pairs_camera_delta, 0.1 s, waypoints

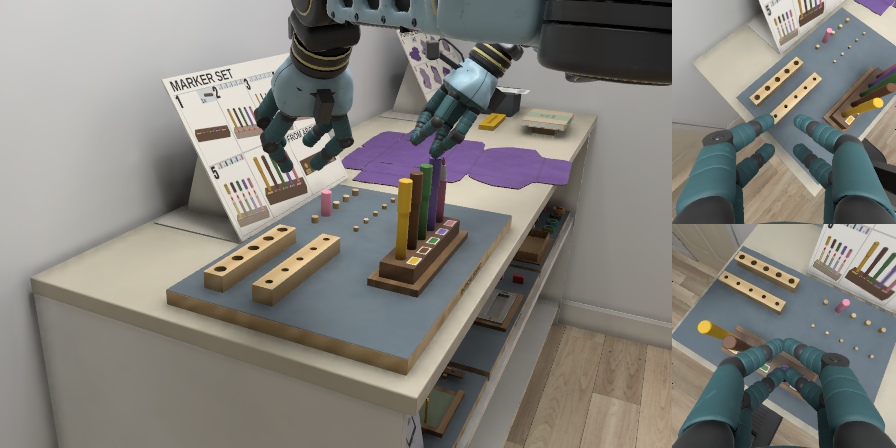R 140 -124 1004, -57 78 28, -6 -37 93, 0, tips 19 -7 131, 19 6 131, -19 7 130, -19 -6 131. L -43 -87 774, -19 58 79, 95 -10 30, 19, tips 19 18 131, 19 -18 131, -19 -18 131, -19 18 131. Base. Camera 456, 3 -93 -37

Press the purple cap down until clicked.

R: position x=-1 y=+8 z=+3 rotation rx=-0.2 ry=-0.4 rz=-0.4 thumb thumb_x=+0 thumb_y=+3 thumb_z=-2 index index_x=+0 index_y=-6 index_z=-3 middle middle_x=+0 middle_y=-4 middle_z=-2 ring ring_x=+0 ring_y=+4 ring_z=-2 | L: position x=+0 y=+0 z=+0 grip=-1 index index_x=+0 index_y=+0 index_z=+0 middle middle_x=+0 middle_y=+0 middle_z=+0 ring ring_x=+0 ring_y=+0 ring_z=+0 | base forward=+0 left=-1 turn_left=+0.0
